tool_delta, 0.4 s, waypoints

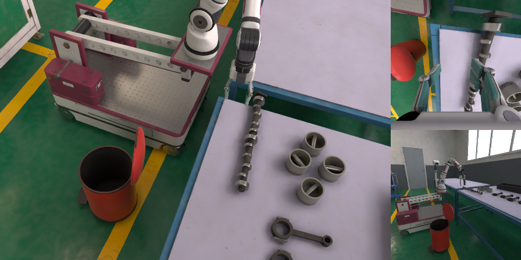R 247 1014 895, 2 99 -13, 98 -5 -20, 65. Camera 1807, 7 81 58, 100 -9 0

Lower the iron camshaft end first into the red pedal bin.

R546595501498498503500
